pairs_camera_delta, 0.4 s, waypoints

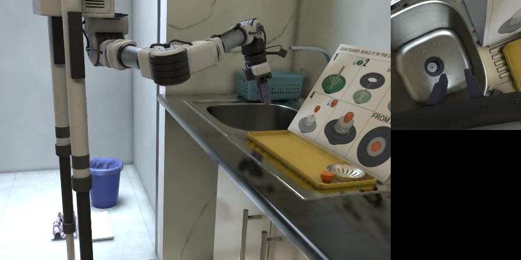R 224 -98 1305, 27 91 30, 11 28 -95, 34. Base. Camera 1196, 4 -96 -28

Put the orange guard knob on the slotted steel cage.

position x=+13 y=+37 z=-143 rotation rx=+0.0 ry=-1.9 rz=-0.9 grip=-1 | base forward=+0 left=+0 turn_left=+0.0
